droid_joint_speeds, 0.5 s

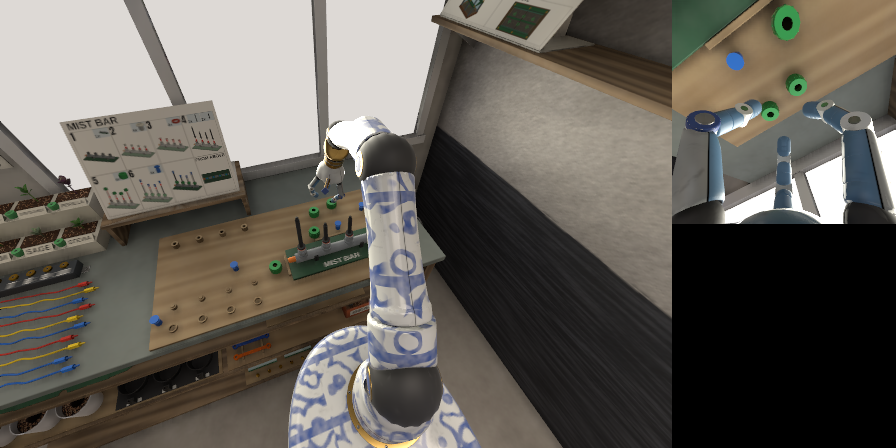R joints 16 47 10 72 2 51 -41, 675 -73 893, 21 13 -97, 84 48 24, 52, tips 0 -37 146, 28 16 146, -28 16 146. Torso joints 493. Base. Camera 14 125 1514, 62 -22 -75, -34 -94 0

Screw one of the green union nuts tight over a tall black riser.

[-0.12, 0.07, -0.06, 0.26, 0.07, -0.51, 0.29, 0.63, 0.000, 0.003, 0.001, 0.004, 0.000, 0.002, -0.002, 0.001, 0.001, 0.000, 0.000, 0.000, 0.000]
